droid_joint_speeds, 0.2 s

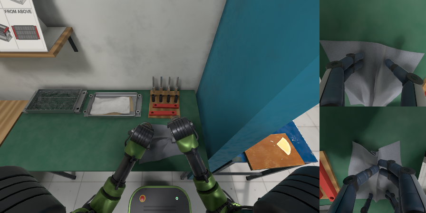R joints -28 -8 128 -18 -84 -155, 413 -82 857, -1 0 -100, -100 2 1, 0, tips 0 5 142, 12 20 146, -12 22 146. L joints -31 -12 124 -19 -78 -152, 400 70 817, -1 1 -100, 100 -1 -1, 49, tips 0 37 146, 12 -29 147, -12 -31 147. Torso joints 578. Base. Head 0 55. Camera 103 0 1573, 57 0 -82, 0 -100 0

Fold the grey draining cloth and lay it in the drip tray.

[0.00, 0.00, 0.00, 0.00, 0.00, 0.00, 1.00, 0.000, 0.000, 0.000, 0.000, 0.000, 0.000, 0.000, 0.000, 0.000, 0.00, 0.00, 0.00, 0.00, 0.00, 0.00, 0.74, 0.000, 0.000, 0.000, 0.000, 0.010, -0.001, 0.000, 0.018, 0.001, 0.000, 0.000, 0.000, 0.00, 0.00, 0.00]
